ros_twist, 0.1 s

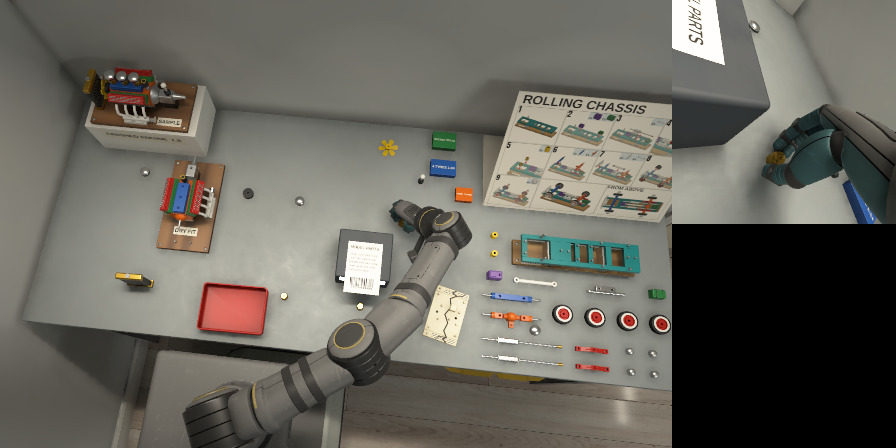R 528 -300 15, 0 0 -100, 75 66 0, 19, tips 13 24 105, 18 56 105, 4 55 105. Base. Camera 136 -186 1153, 31 3 -95, 11 -99 0

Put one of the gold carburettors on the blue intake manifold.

twist: {linear: {x: 0.000, y: 0.000, z: 0.000}, angular: {x: 0.00, y: 0.00, z: 0.00}}
gripper: {position: 0.009}
thumb: {thumb_x: -0.005, thumb_y: 0.012, thumb_z: 0.000}
index: {index_x: 0.000, index_y: -0.014, index_z: 0.000}
middle: {middle_x: 0.000, middle_y: -0.014, middle_z: 0.000}
cmd_vel: {linear: {x: 0.000, y: 0.000}, angular: {z: 0.00}}
